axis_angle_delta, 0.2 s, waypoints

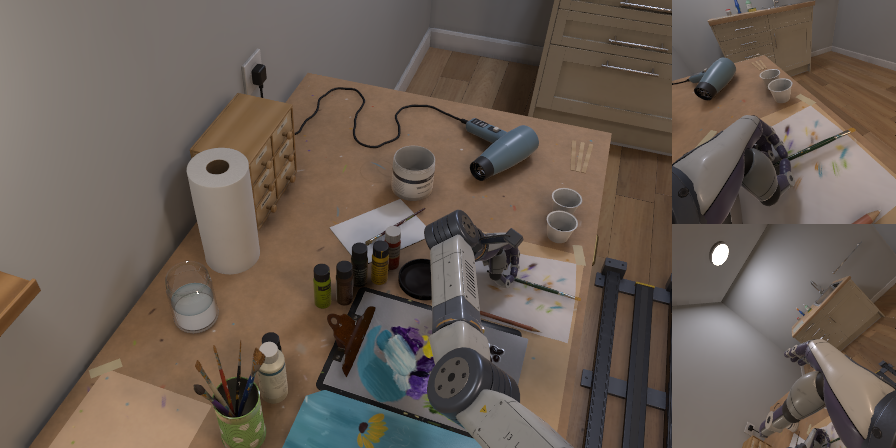R 468 137 539, 45 89 0, 89 -45 5, 96, tips 15 -12 123, 21 106 124, 4 106 125, -13 107 122, -28 104 102. L 687 415 10, -7 -47 -88, -99 14 0, 0, tips 18 -35 106, 19 -51 108, 6 -43 69, -10 -40 61, -21 -40 55. Camera -231 428 1012, 66 25 -70, 35 -94 -1

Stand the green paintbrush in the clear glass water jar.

right position: 0.0 0.0 0.0
left position: 0.0 0.0 2.2; rotation: -0.93 -0.25 -0.27 0.1; thumb: 0.0 -0.3 -0.2; index: 0.1 0.5 -0.3; middle: 0.0 0.0 -0.3; ring: 0.0 0.0 -0.2; little: 0.0 0.0 -0.1
